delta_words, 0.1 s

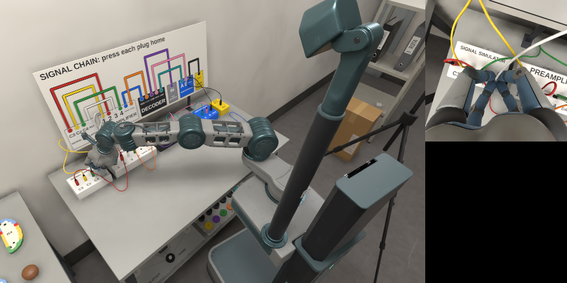R -423 879 728, -38 91 19, 89 30 34, 9, tips 0 -16 157, 15 0 157, 0 12 156, -12 0 156. Base. Camera 965, 4 70 72, 100 -6 0

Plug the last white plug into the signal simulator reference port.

R right 2 up 6 near 2 tipaway 0 open 17t500494501i507500500m500509503r490500502 B500500500
